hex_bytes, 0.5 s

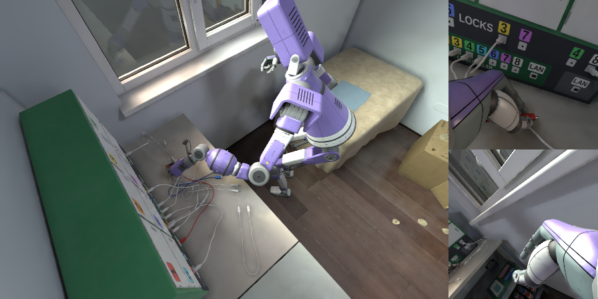R 195 879 1139, -48 36 -80, -86 0 51, 13, tips 15 27 124, 15 66 125, 6 44 74, -10 41 66. L -362 967 527, -66 65 38, 49 -1 87, 1, tips 16 -33 125, 16 -55 126, 7 -44 65, -10 -41 57. Base. Camera 1006, -6 84 54, 100 7 0

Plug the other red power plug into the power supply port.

800800800800800800DFD800800800800800800800800800800800800706A0734589975E661FFF8008008008008008008017F27EE8007F37F9800800800
